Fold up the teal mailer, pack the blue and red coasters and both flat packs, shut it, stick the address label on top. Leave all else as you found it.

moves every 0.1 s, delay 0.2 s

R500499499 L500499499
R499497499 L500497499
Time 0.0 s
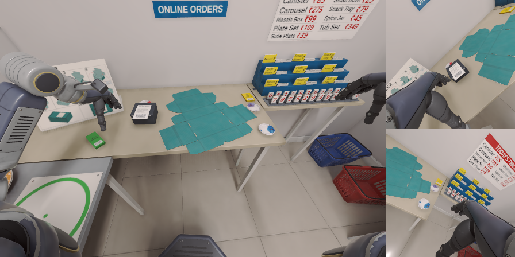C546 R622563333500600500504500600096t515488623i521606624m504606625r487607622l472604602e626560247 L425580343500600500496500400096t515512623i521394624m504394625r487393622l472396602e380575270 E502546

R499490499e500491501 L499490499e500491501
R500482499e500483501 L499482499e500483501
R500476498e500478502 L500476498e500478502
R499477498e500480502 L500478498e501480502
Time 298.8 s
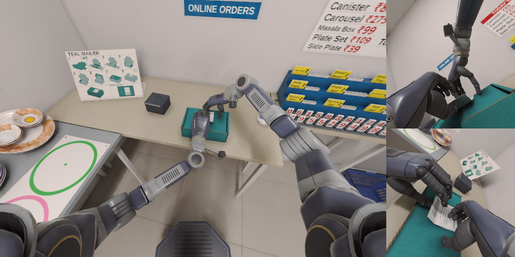C550 R525628381499600501407499537047t515516624i521577625m504579625r488578622l473580609e580585304 L515621368516547587492588453024t516473625i521434625m504434625r488434621l473432609e438625268 E500550

Rm500503503 L497499487
L496497481t499499500
L494494479t500502501i500497500m500497501r500497500l500497500
Ri500503500 L488489478498500501500t501511501i500489500m500488501r500489500l500488500
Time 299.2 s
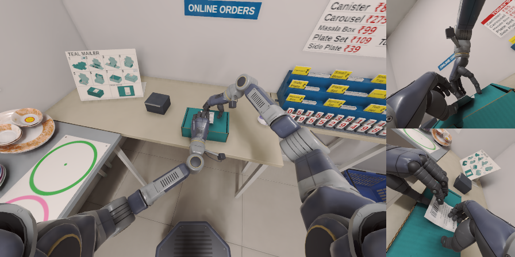C550 R525628381499600501407499537047t515516624i521579626m504577625r488578622l473580609e580585304 L514621364516547587492588453024t514473624i521434625m504434625r488434621l473432609e438626265 E500550

L481482477496500501500t501519500i500481500m500485500r500482501l499481500
R501510498497500495500i500502500 L473475478495500500500t501524500i500476500m500480500r500477500l500481498
R500508498496500493500 L466472481496500500500t500519500i500481500m500482500r500481500l500486497
R499507494496500493500i500501500 L463470482497500501500m500486500l501493498
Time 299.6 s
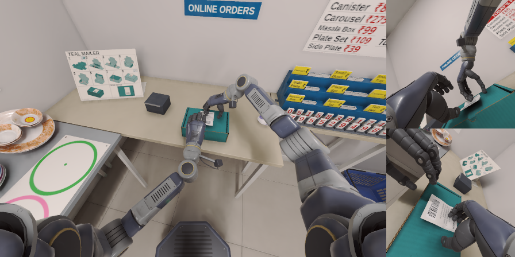C550 R525628381500600501407499537048t515516624i521579626m504577625r488578622l473580609e580585304 L507615353515551585491586450052t515487625i521419626m504421626r488419622l472416610e439630250 E500550

R497506489496500492500 L462470483497499501500
R493506481496500494500m501504502 L473478487498500501500l500497499
R490507473i500499500
R490507469i501499500
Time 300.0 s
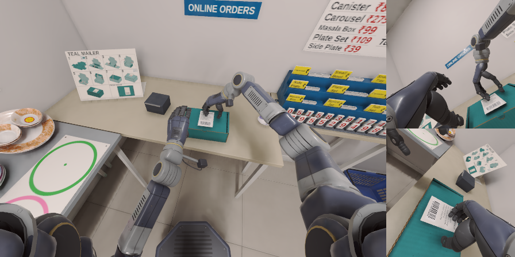C550 R524627379508600499407508537048t515516624i520580625m503578626r488578622l473580609e579582304 L491602345514556582491583445083t515502625i521404626m504404626r488404622l473406607e448630228 E500550

R490508469m501503501 L500500500
R488507474i501499500e506506494
R485506480i500499500
R484505492i500499500
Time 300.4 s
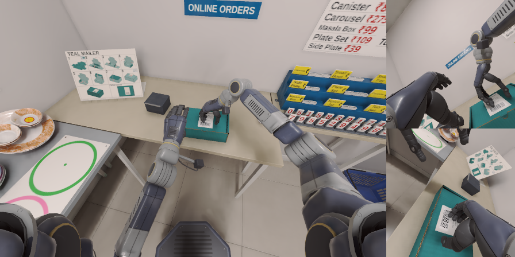C550 R519627368508600498408508537047t515516624i521579625m504577626r488578622l473580609e584587300 L490601345515556582490583445083t515502625i521404626m504404626r488404622l473403606e448629226 E500550

R485505505m501505501
R492504515m501507501
R502504522m501509502
R509504526i500503501m500508502
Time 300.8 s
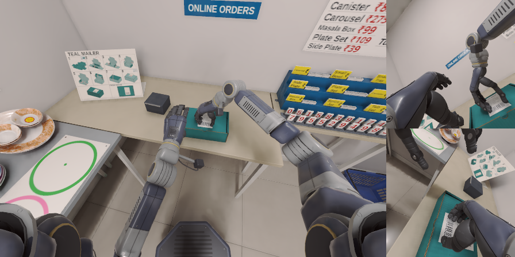C550 R514628366509600497408509537044t515516624i521576625m505574625r488578622l473580609e582587302 L490601345515556582490583445083t515502625i521404626m504404626r488404622l473403606e448629227 E500550

R512505526m499507502
R513505526
R514505525i499500500
R518505513m498505502
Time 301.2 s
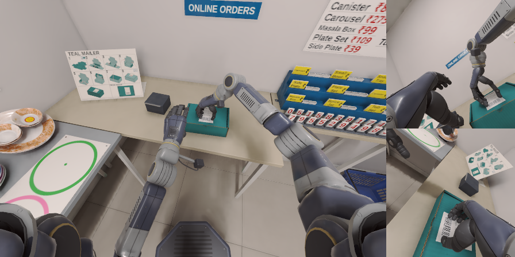C550 R517627378508600497407509536048t515516624i521578626m505579625r488578622l473580609e576583306 L491601345515556582490583445083t515502625i521404626m504404626r488404622l473403606e448629227 E500550

R524505499m498504502
R529506491m498501501e521504491
R530507487i500499500m499497501
R519507481m500494500 L501500499
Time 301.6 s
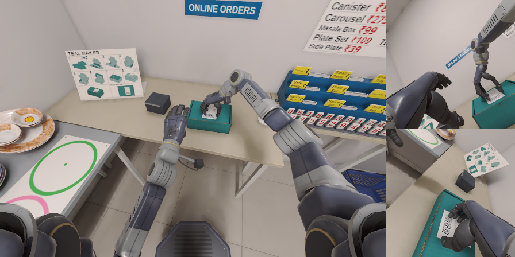C550 R525627382508600498407508536051t515516624i521578626m504586626r488578622l473580609e575580307 L491601345515556582491583445083t515502625i521404626m504404626r488404622l473403606e449629226 E500550

R503506475m500492500
R494506472m501492500
R490505471m501495501
R489504470498500498500i501501500m501497501
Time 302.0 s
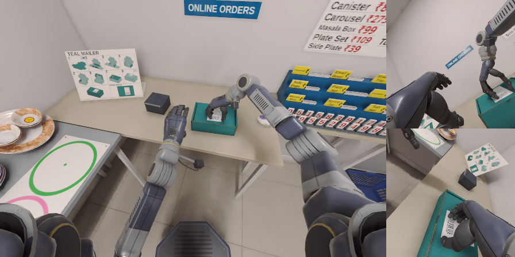C550 R529628376508600498407508537048t515516624i520578626m503581625r488578622l473580609e584584301 L490601345515556582490583445083t515502625i521404626m504404626r488404622l473403606e448629226 E500550

R490503471m501500501e509507490
R493496476e508501494
R497485484t500499500i501502500m501503501
R509477492501503502500t500491500i501511499m501511500r500509500l500509500
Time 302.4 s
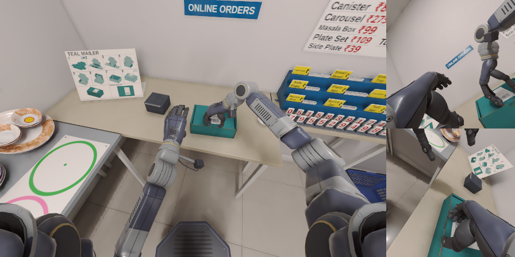C550 R525628363509600497408510537045t515516624i521577625m504575625r488578622l473580609e589589296 L491601345515556582490583445083t515502625i521404626m504404626r488404622l473403606e448629226 E500550

R524477495503507505500t500483500i500518500m500517500r500517500l500516497
R537481495505511508500t500484500m500517499r500516500l500513496
R543482495506513510500e526512467
R545483496506513510500
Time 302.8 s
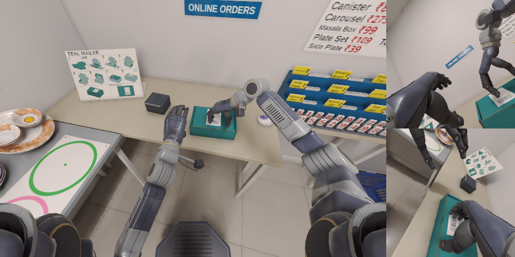C550 R532619359504600500410504544072t515504625i522592626m504589626r488591622l472593608e595589292 L491601345515556582490583445083t515502625i521404626m504404626r488404622l473403606e449629226 E500550

R544484496506513510500
R544485496506514510500
R543485496507514509500
R530489496505509506500e506507478
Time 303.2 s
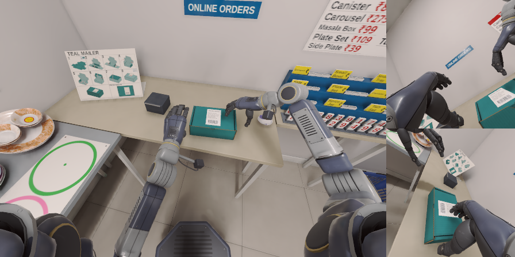C550 R549612359491599509420488559083t515497624i521596626m504596625r488596622l473593608e604595276 L490601345515556582490583445083t515502625i521404626m504404626r488404622l473403606e448629226 E500550

R511495498
hold
R498500500
R499500499500500500500
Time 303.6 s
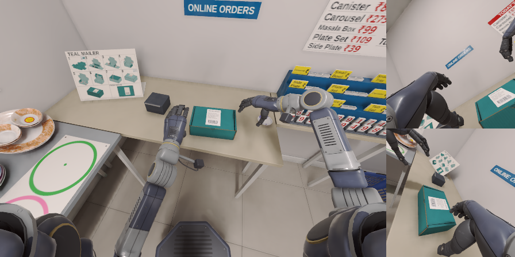C550 R561608358483597517431476568083t515497624i521596626m504596625r488597622l473593608e606599267 L490601345515556582490583445083t515502625i521404626m504404626r488404622l473403606e448629226 E500550

hold
hold
L500498497
L499498497
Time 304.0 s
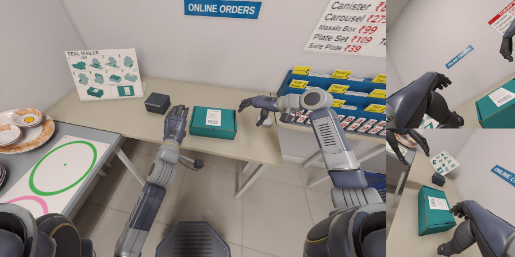C550 R562608358483597517431476568083t515497624i521596626m504596625r488597622l473593608e606599266 L490601345515556582490583445083t515502625i521404626m504404626r488404622l473403606e448629226 E500550

hold
L499500498
hold
Rt500503500i500498500m500497500r500498500l499496501 L499500500t500499500i500501500m500502500r500502500l500502501
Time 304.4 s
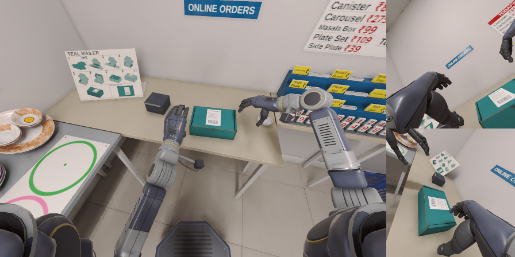C550 R562608358483597517431476568083t515497624i521596626m504596625r488597622l473593608e606599266 L491600344515556582490583445083t515502625i521404626m504404626r488404622l473403606e448629226 E500550

R493503508498496497500t500511500i500490500m500489500r500490500l499488502 L503505517498501500500t500490500i500509500m500510500r500510500l500504502
R486508519495491493500t500512500i500489500m500488500r500489500l499489501 L508511537496503501500t500497500i500501500m500501500r500504500
R481511526494488491500t500511500i500489500m500488500r500489500l500496499 L509514549496504501500t500501500i500499500m500501500l500501500
R481511527495487491500t500501500i500501500m499500500l500502499 L509514551496504501500t500497500i500503500m500504500r500503500l500503501e470490569
